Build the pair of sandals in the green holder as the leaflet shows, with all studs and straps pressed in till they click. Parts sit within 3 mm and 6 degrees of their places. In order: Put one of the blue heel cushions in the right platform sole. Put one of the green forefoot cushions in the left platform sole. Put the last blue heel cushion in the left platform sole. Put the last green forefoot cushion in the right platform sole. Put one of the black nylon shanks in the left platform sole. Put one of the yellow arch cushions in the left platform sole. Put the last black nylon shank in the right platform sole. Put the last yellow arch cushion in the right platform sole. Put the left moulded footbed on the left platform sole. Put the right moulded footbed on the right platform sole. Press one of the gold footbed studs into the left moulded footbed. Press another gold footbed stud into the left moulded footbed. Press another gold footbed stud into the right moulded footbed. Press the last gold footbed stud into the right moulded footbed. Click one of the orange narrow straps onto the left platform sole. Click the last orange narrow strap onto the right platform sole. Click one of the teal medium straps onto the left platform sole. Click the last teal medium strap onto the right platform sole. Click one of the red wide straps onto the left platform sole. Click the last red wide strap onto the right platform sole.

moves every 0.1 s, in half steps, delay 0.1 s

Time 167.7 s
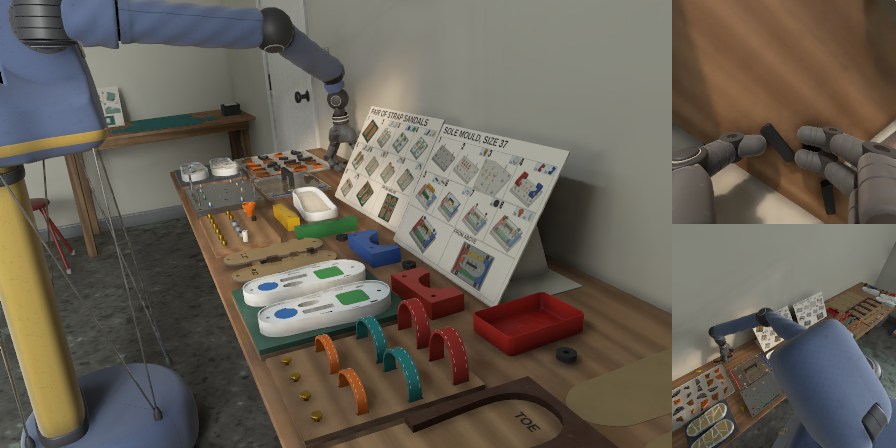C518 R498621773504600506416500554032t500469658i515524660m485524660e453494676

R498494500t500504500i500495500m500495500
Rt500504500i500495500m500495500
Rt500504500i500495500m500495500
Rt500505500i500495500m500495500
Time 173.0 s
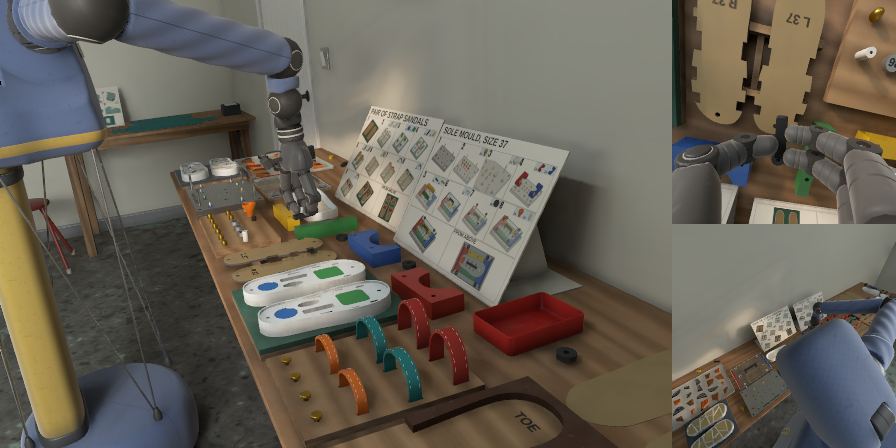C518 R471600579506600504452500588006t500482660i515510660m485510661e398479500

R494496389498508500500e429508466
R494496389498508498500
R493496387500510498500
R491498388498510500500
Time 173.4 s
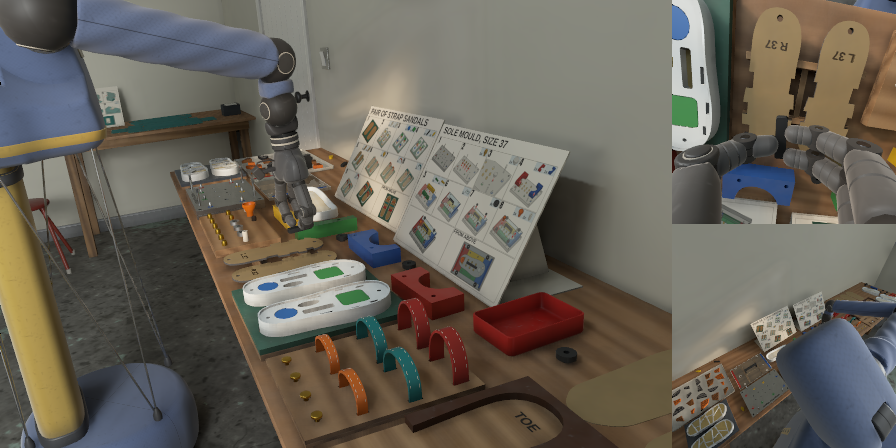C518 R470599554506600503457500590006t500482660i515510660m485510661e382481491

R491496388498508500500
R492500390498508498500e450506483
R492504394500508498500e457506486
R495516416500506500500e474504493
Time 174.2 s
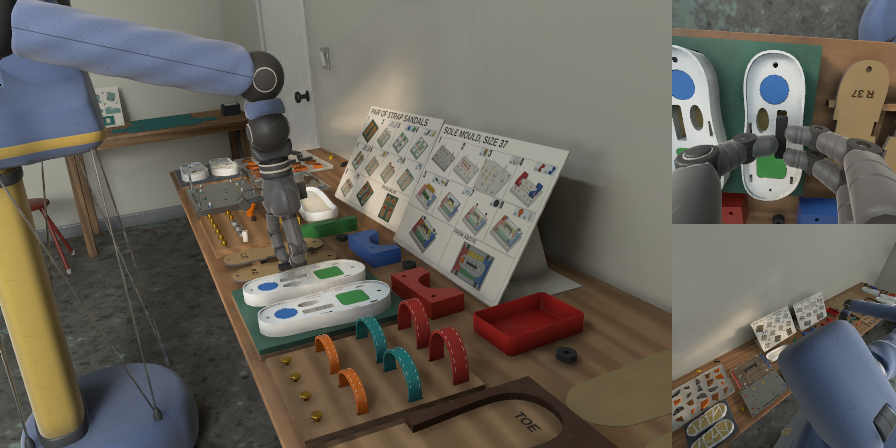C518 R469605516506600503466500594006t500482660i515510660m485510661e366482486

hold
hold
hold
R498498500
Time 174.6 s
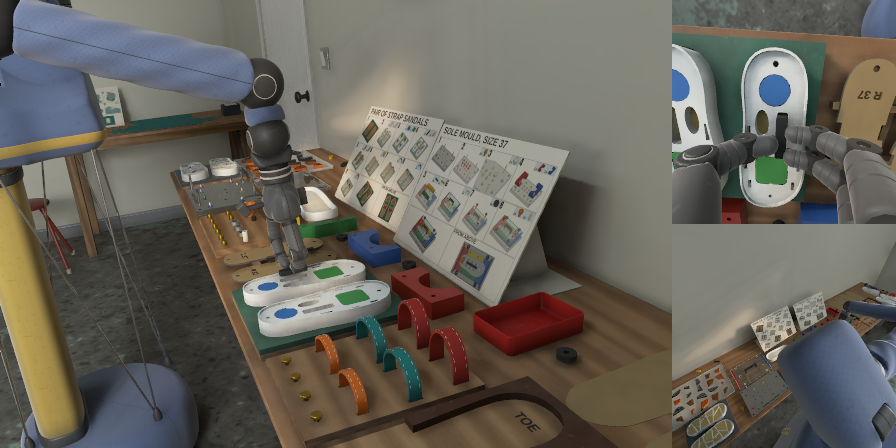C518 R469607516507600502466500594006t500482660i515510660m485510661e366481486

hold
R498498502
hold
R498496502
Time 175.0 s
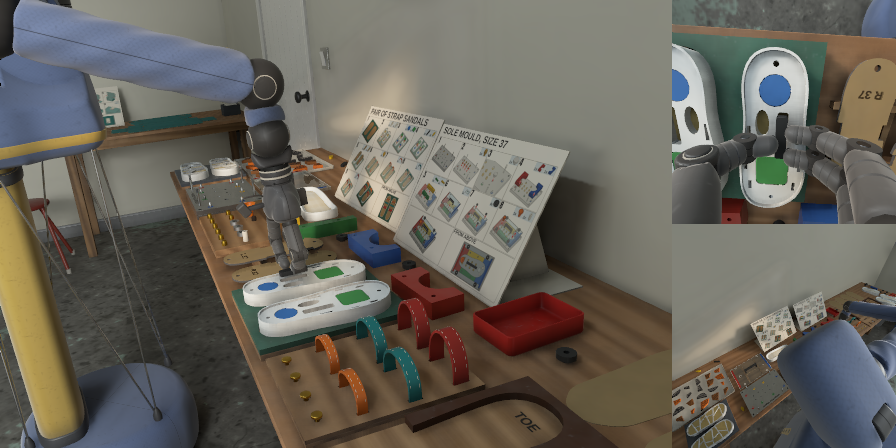C518 R469608516507600502466500594006t500482660i515510660m485510661e366481486

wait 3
R498498502
R500502502
R500506502
R498508502
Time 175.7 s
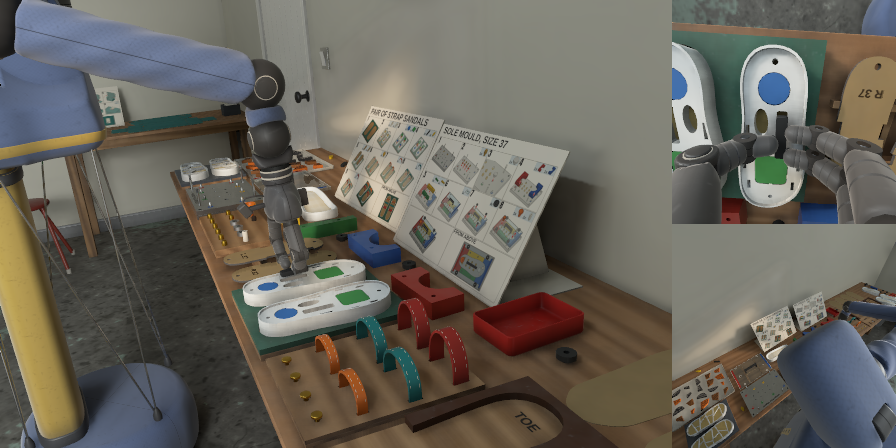C518 R469608517507600502466500594006t500482660i515510660m485510661e367481486

R498508502
R498504500
R498502498
R496500503
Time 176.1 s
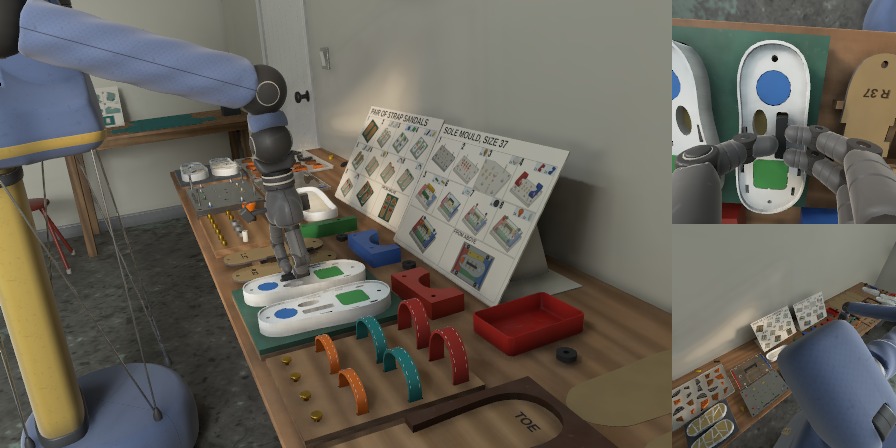C518 R470610517507600502466500594006t500482660i515510660m485510661e368481486

R497500505
R496500503
R496500501
R494502499
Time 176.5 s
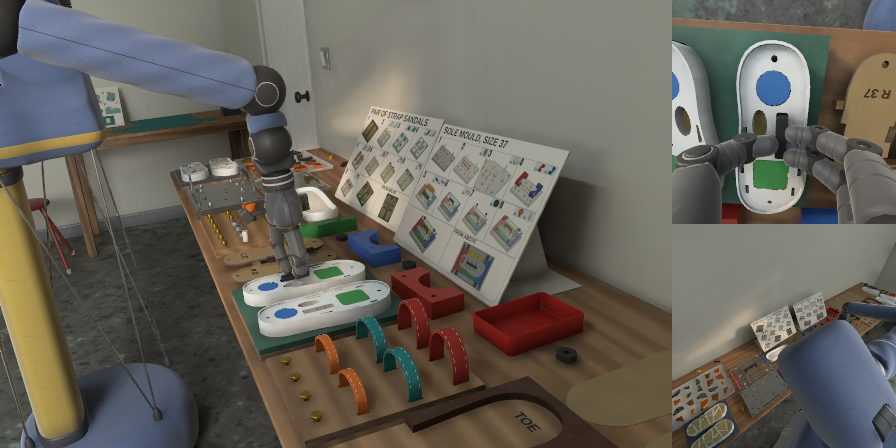C518 R470611517507600502466501594006t500482659i515510660m485510661e368481486

R489502498
hold
R494502499
R498502502
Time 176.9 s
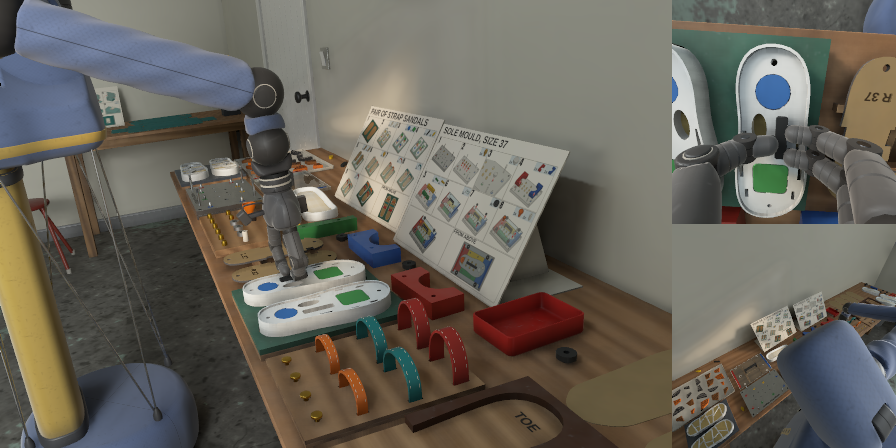C518 R469611516507600502466500594006t500482659i515510660m485510661e367481486

R500502502
hold
R498500502
hold
hold
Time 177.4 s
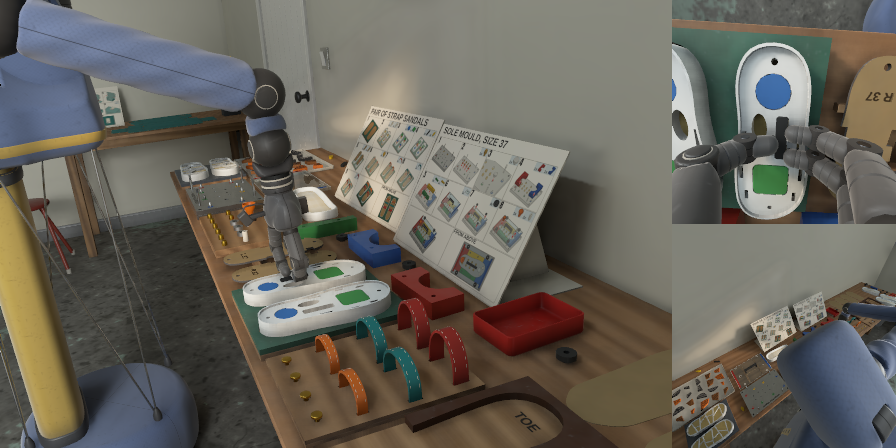C518 R469612516506600502466500594006t500482659i515510660m485510661e368481486

R498496502t500506496i500497498m500496498
R498494502t500499500i500499500m500499500
Rt500498500i500502500m500502500
Rt500497500i500503500m500503500
Rt500496500i500505500m500505500
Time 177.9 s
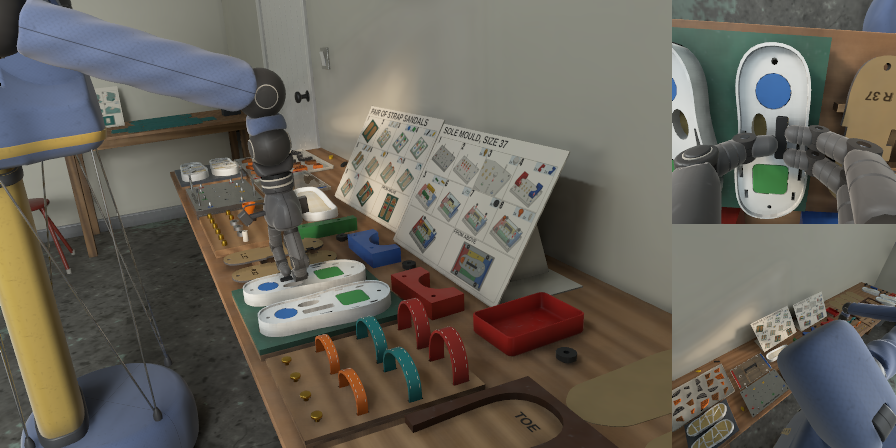C518 R469612517506600502466500594007t500481659i515510660m485510661e368481486

Rt500495500i500510500m500509500
Rt500499499i500510500
Ri500509500
Rt500502499i500507501m500502499
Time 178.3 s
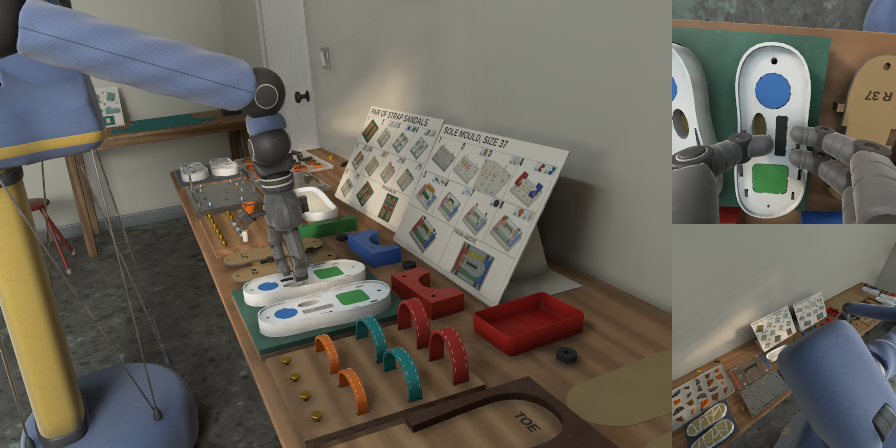C518 R469611517507600502466500594019t500476659i515518659m485518661e368481486

hold
R496494501t500497500i500508501m500504499
R496480503t500488500i500517501m500512500
R497462505t500486502i500520501m500513501e489504498
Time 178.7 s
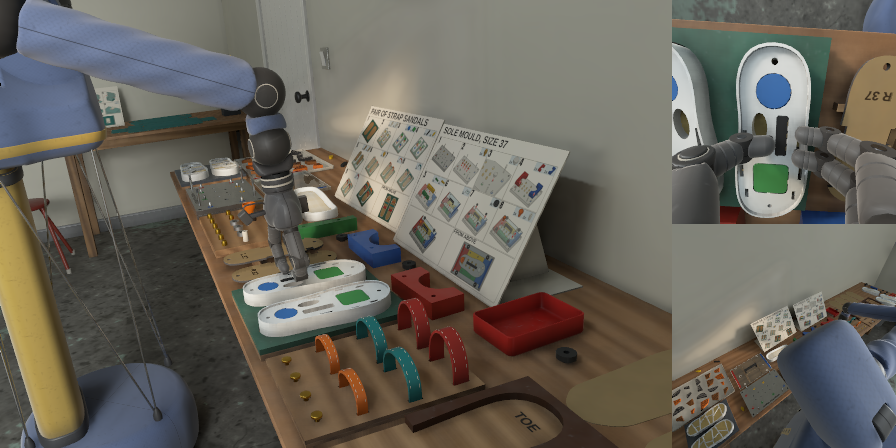C518 R469611516507600502466500594022t500478658i515523659m485521660e368481486

R494442511i500510500m500510500e487508496
R489432527500498500500t500496501i500500501
R476446557500492500500i500495500
R467466585498486500500t500500499
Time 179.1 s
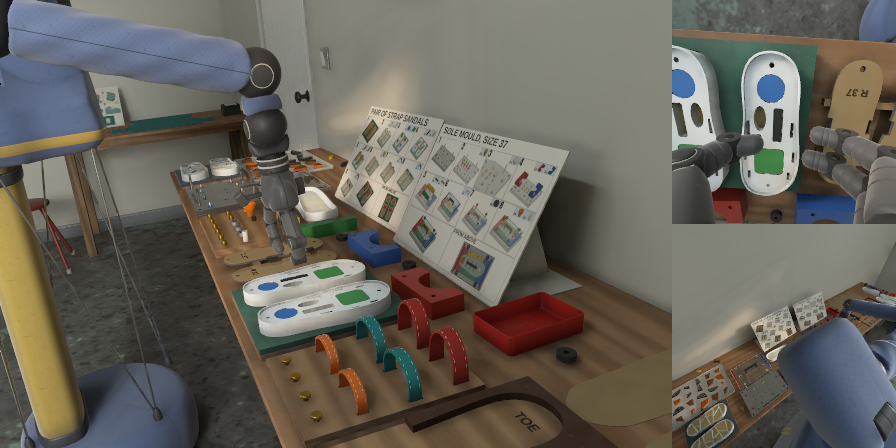C518 R467599521507600502465501594048t500464660i515537660m485533660e363481485

R460484601498482502500e513502504
R459494605498482502500
R459498605500482502500
R459498605500480502500
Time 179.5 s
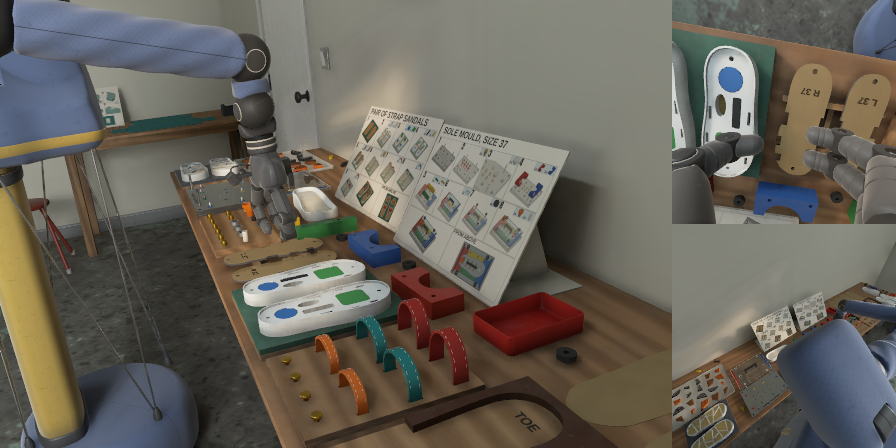C518 R460597539507600501455502589047t500464659i515534660m485534660e365481485

R456498604500480502500e535502512
R456498604500482502500e541504515
R459496605500482502500e548502518
R458498603500482502500
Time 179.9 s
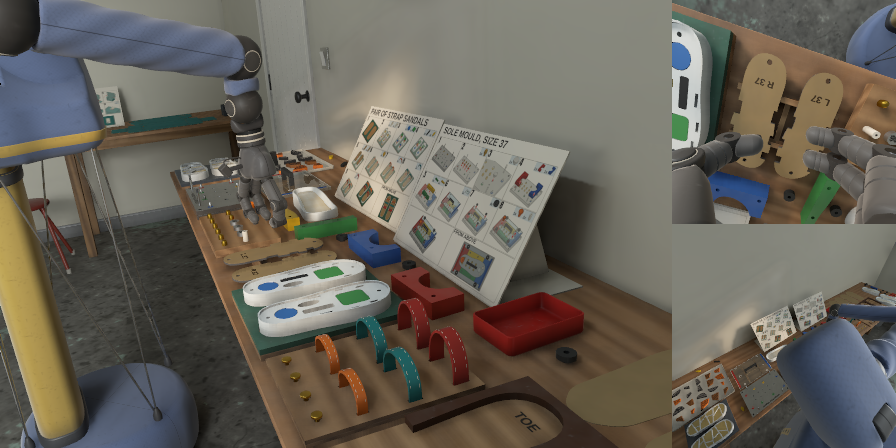C518 R452597561506600501443503582047t500464659i515534660m485534660e372481488

R460496605500482502500
R458498603500482502500
R459498605500482502500
R457498606500482502500
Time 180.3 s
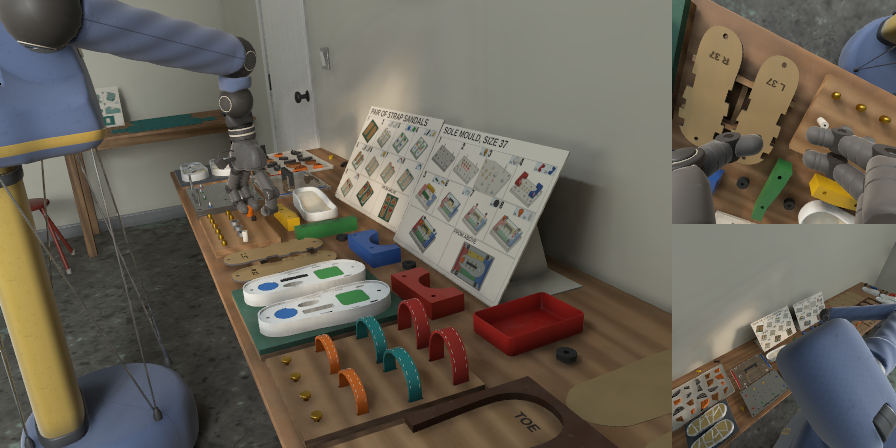C518 R443597582505600501433503574047t500464659i515534660m485534660e387480494

R456496604500480502500
R458496603500480500500
R458498603500482502500
R458498603500482502500e595498572
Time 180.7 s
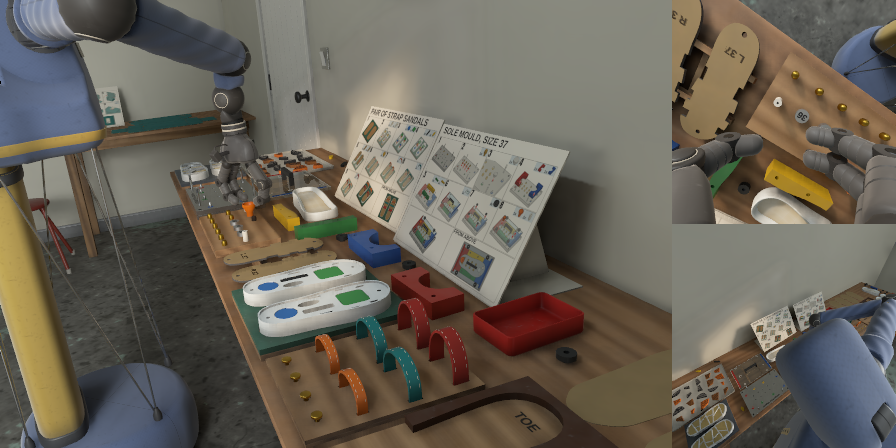C518 R434597604505600501423503564047t500464659i515534660m485534660e406479505

R458496603500482502500
R458496603500482500500
R456498604500482502500
R456498604500480502500e590500611
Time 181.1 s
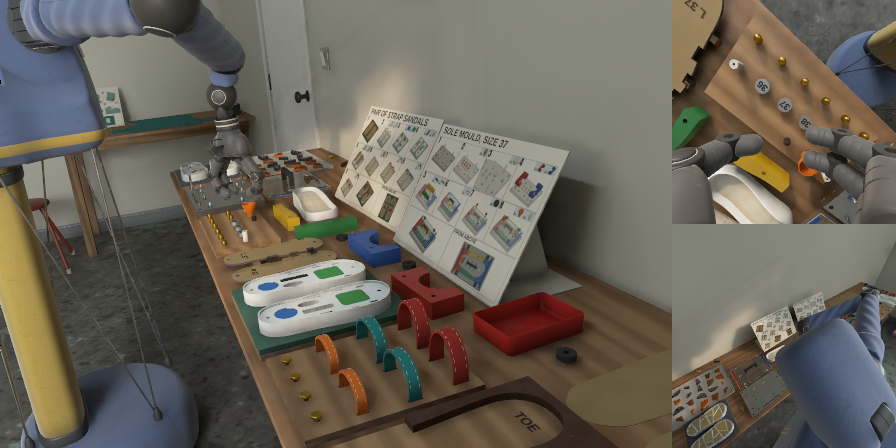C518 R426597626504600501415503553047t500464659i515534660m485534660e428479524

R458498603500482502500e585498618
R458496603500482502500
R456496604500482502500
R456498604500482500500
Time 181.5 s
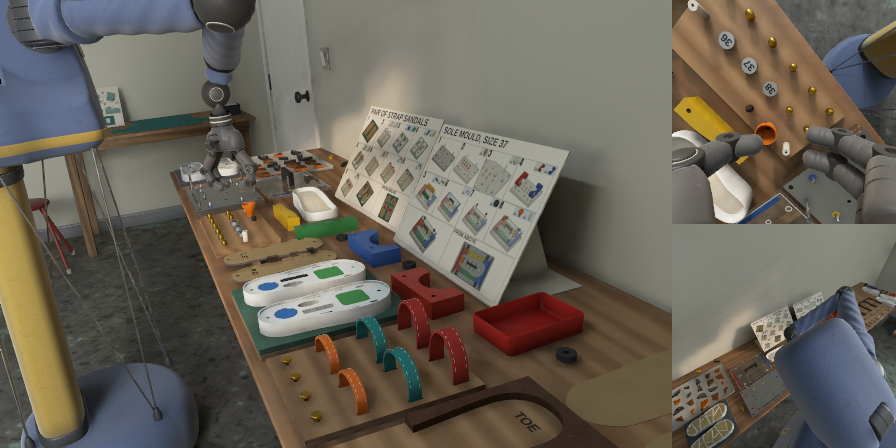C518 R417597648503600501409503541047t500464659i515534660m485534660e448480552

R458498603500482500500e556506636
R458498603498480502500e546504640
R458498603500480502500e535506634
R458498603500482502500
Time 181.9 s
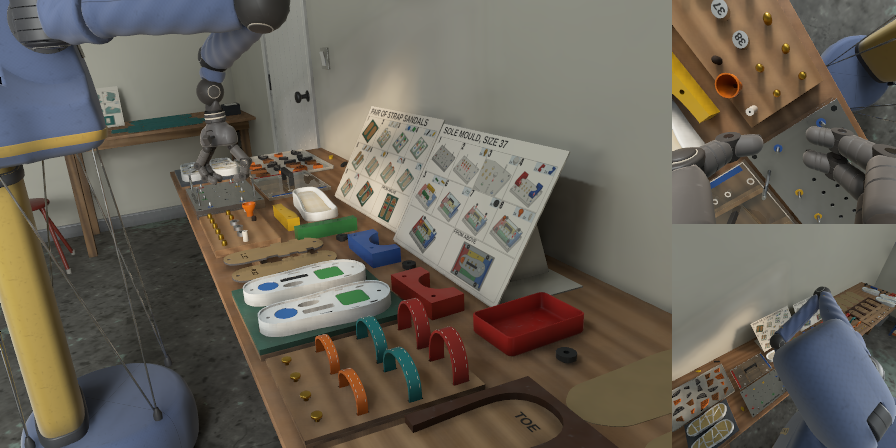C518 R408597670503600500404502528047t500464659i515534660m485534660e461481585

R458496603500482500500
R458496603500482500500
R456500602500482502500e505498623
R457498599500482502500e501468624
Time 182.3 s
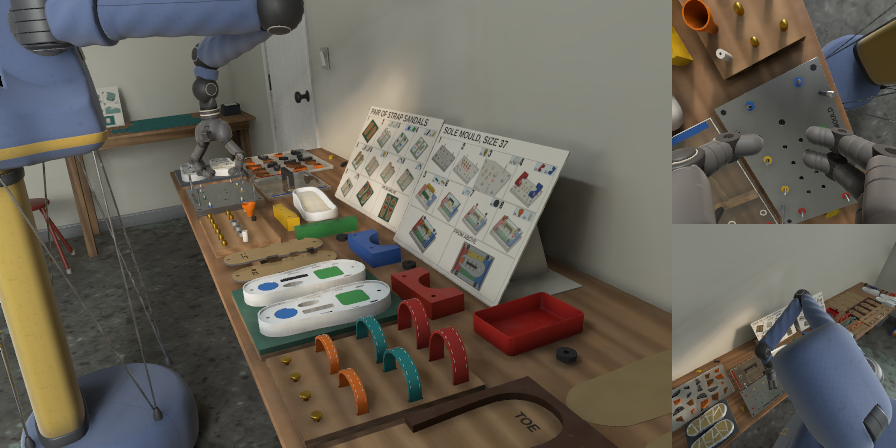C518 R400597692502600500401502515047t500464659i515534660m485534660e465483616

R459496599500482500500e493462627
R459498597500484500500
R459498599502484502500e479454616
R459500599502482502500
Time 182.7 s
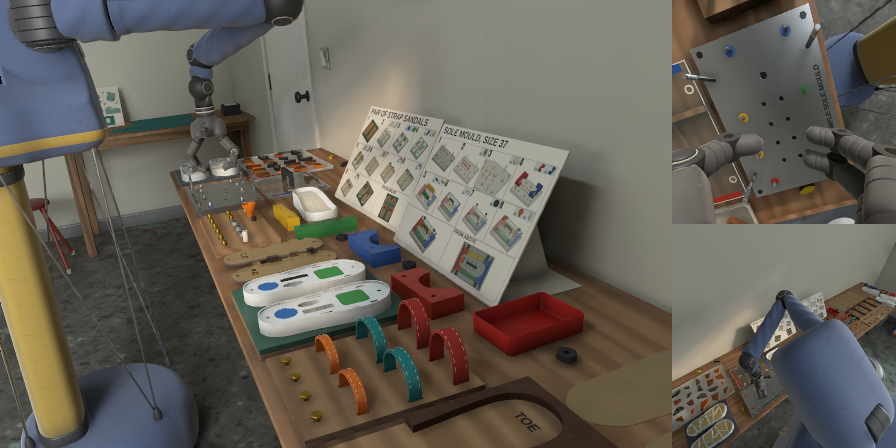C518 R391597713501600499400501502047t500464659i515534660m485534660e463477645

R460496603500480500500
R458498603500482502500
R460504603502482502500e466510590
R461512597502482500500e463510588
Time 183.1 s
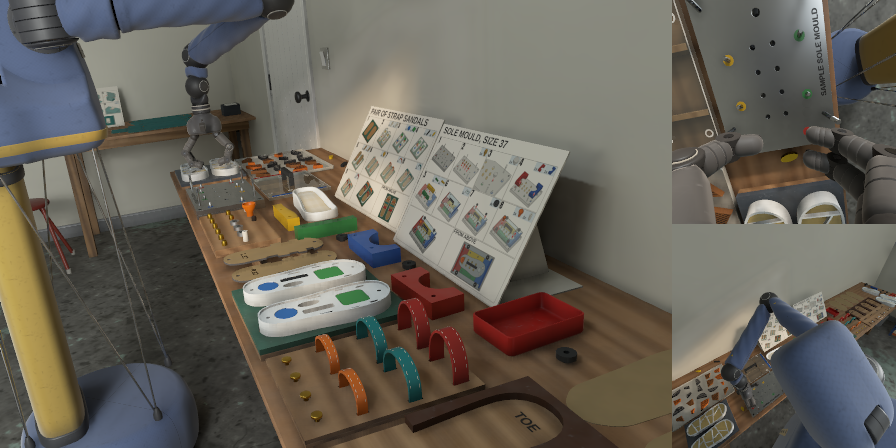C518 R382598737500600499401500487047t500464659i515534660m485534660e454473675

R469526575502488500500e470524567
R478542547
R490542520
R497532505502500500500
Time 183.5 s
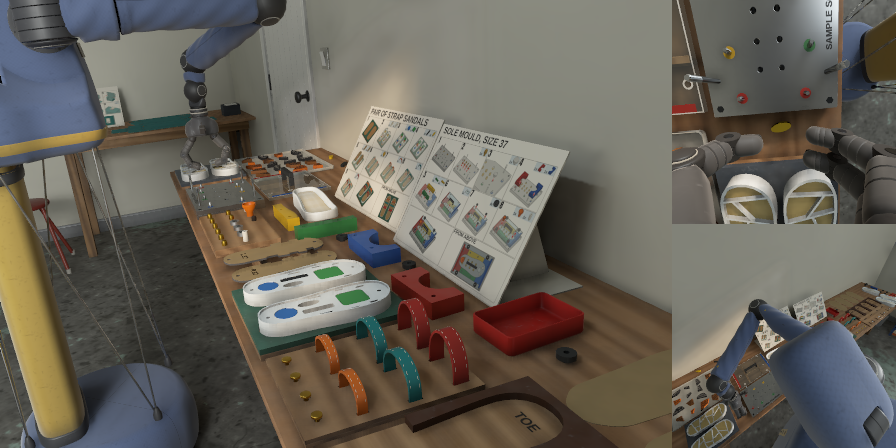C518 R376603751500600499402500480047t500464659i515534660m485534660e450477685

R498518498
hold
hold
hold
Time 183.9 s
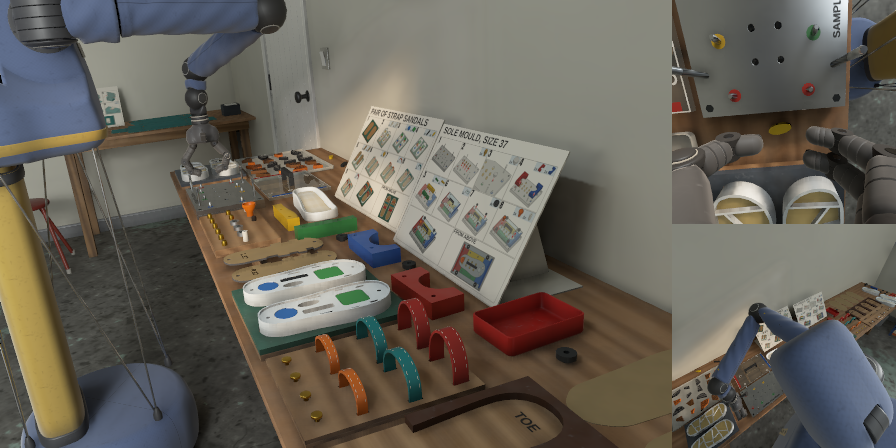C518 R376608751500600500402500480047t500464659i515534660m485534660e449481686

R498498502500502500500
R501500506500508500500
R504502509500512500500
R502504510
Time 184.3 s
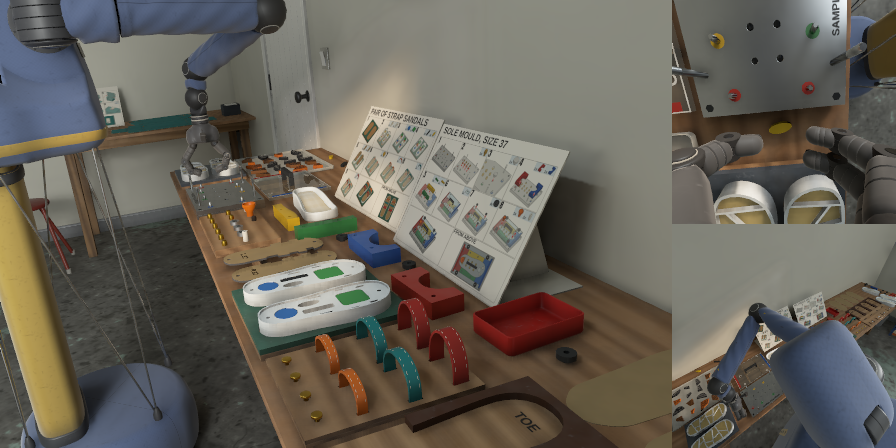C518 R376608752500600500401500483047t500464659i515534660m485534660e449482686

R502506510500504498500
R501508506
R498508502
R498508500
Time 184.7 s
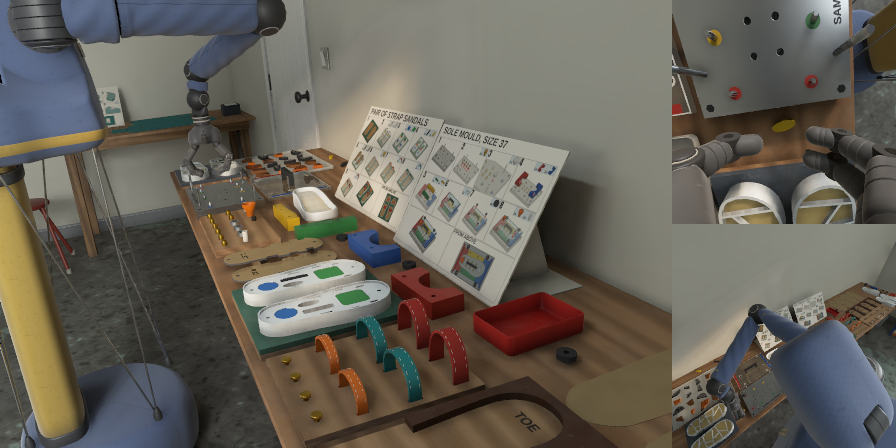C518 R377610754500600500401500486047t500464659i515534660m485534660e449483686

R498510500
R496510501
R496510501
R498508500
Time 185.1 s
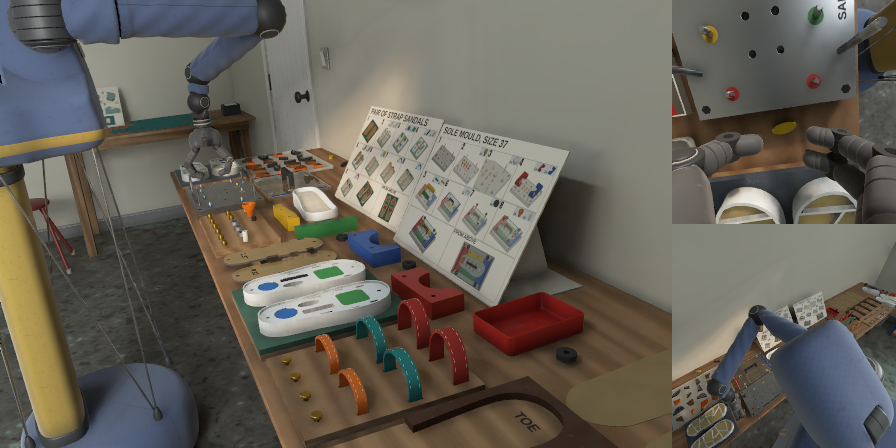C518 R377612754500600500401500486047t500464659i515534660m485534660e448485687

R498508500
R498508500
R498510500
R498510500
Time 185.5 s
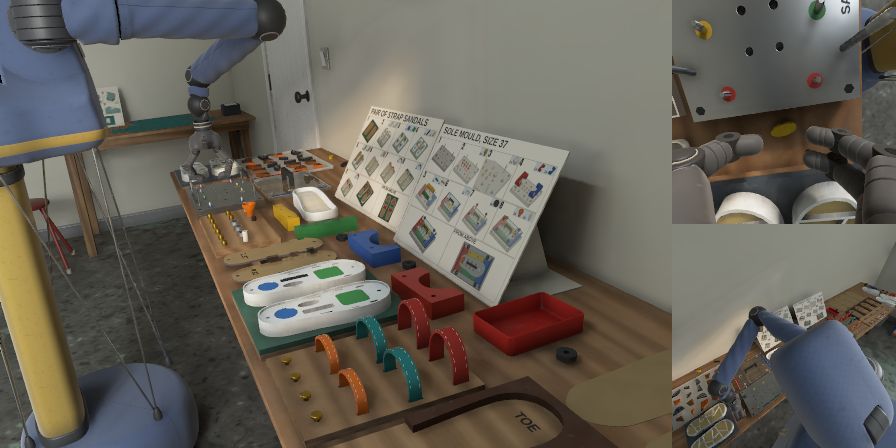C518 R377615754500600500401500486047t500464659i515534660m485534660e448487687

R498510500e502504498
R498510500e502504498
R498508500e502504498
R496508501
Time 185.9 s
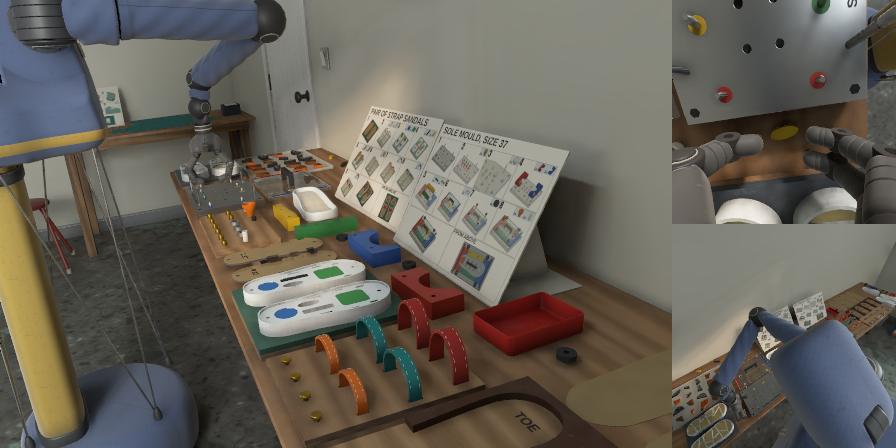C518 R377617754500600500401500486047t500464659i515534660m485534660e448487687

R496510501
R496510501
R496510501
R498508500
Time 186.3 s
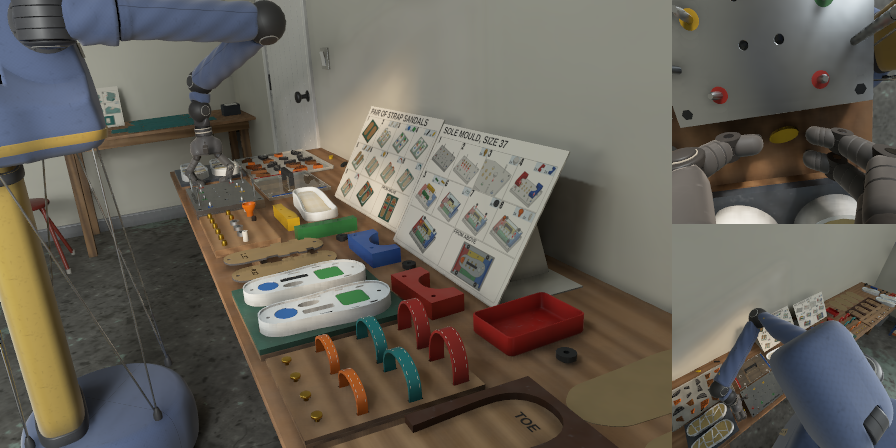C518 R377619754501600500401500486047t500464659i515534660m485534660e448489687

R498508500
R498508500
R498506500
R498504500
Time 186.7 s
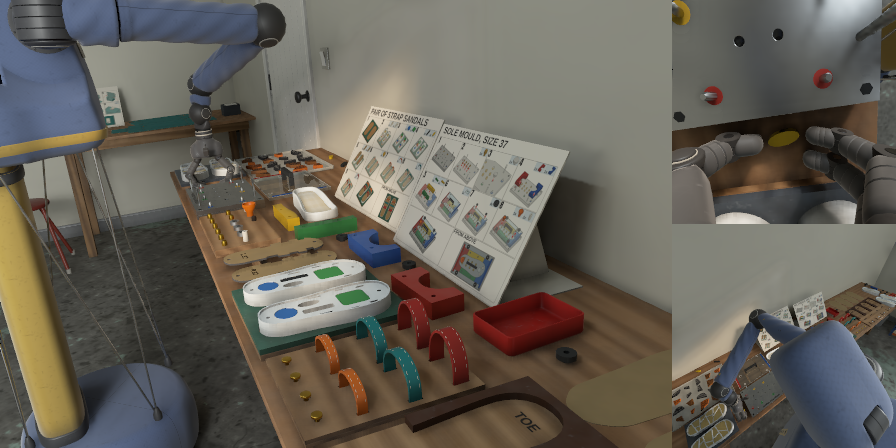C518 R377622754500600500401500486047t500464659i515534660m485534660e447491687

R498504500
R498504500
R498498500
hold
hold
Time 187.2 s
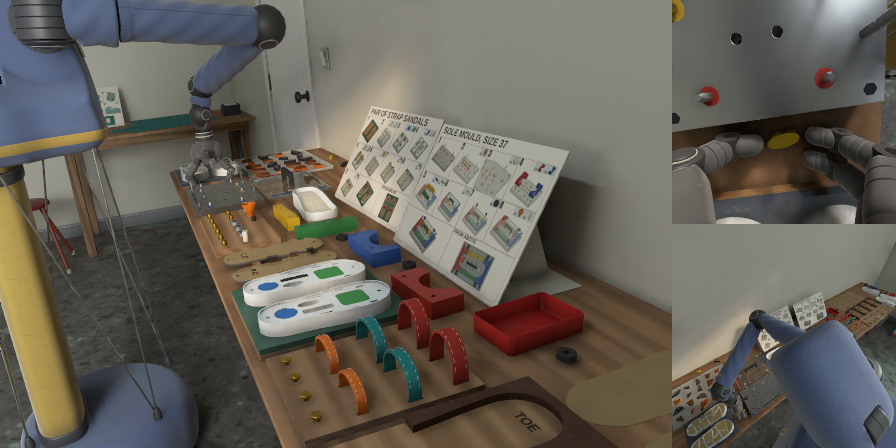C518 R377622754500600500401500486047t500464659i515534660m485534660e447491687

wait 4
R494496501
R490492500502500502500
R486494503
R487496505
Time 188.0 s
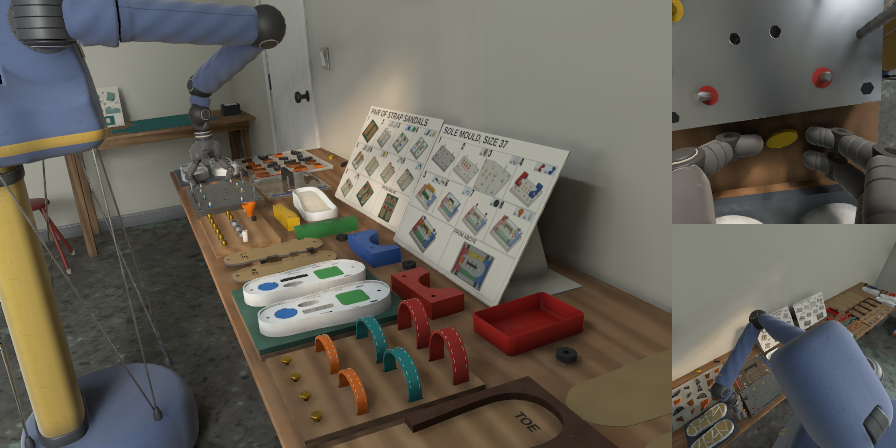C518 R376622754500600500401500486047t500464659i515534660m485534660e448491687

R487498506
R487498506
hold
R496498503
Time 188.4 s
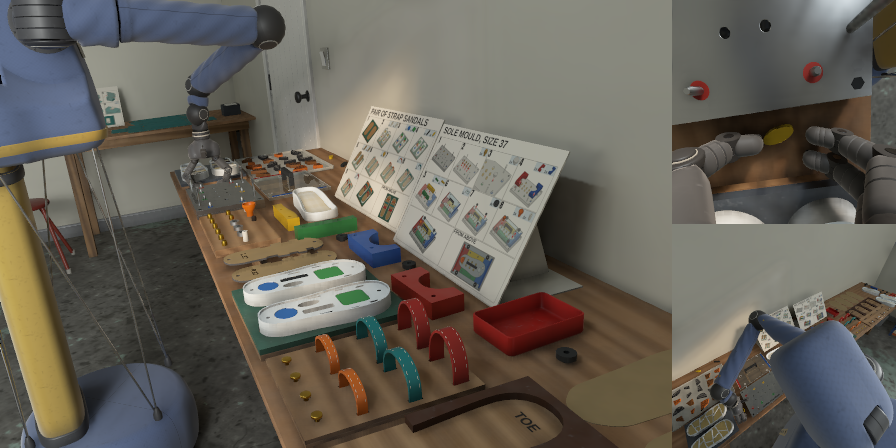C518 R374622754500600501401500486047t500464659i515534660m485534660e447492688

hold
hold
R505498495498500498500t500503499i500496500m500496500
R510498490t500504499i500495500
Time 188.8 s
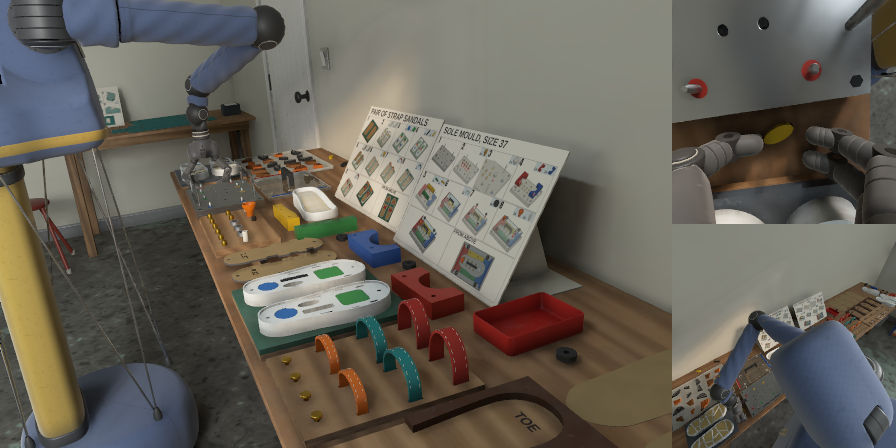C518 R374622755500600501401500486047t500464659i515534660m485534660e447492689

R509498492t500504500m500495500
Rt500506500i500495500m500495500
Ri500495500m500496500
Rt500504500i500495500m500496500
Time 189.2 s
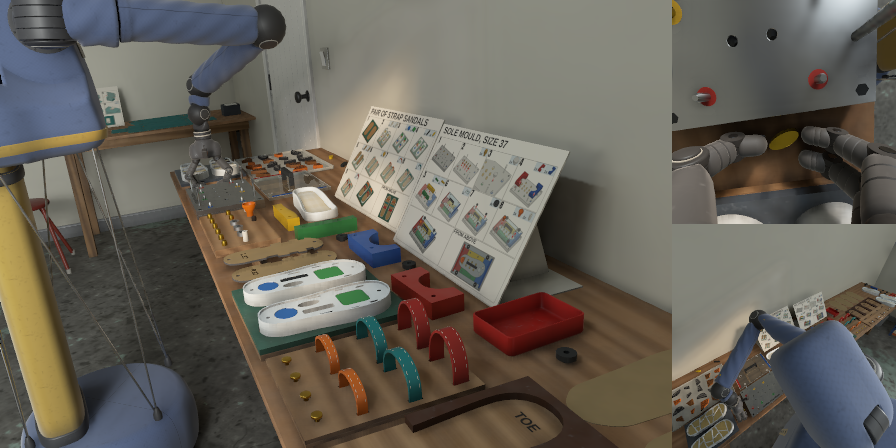C518 R376622753500600500401500486035t500470658i515528660m485528660e447491687

R498496500t500503500i500495500m500496500
Ri500495500m500496500
R498496500t500503500i500495500m500496500
R496496501t500503500i500495500m500496500
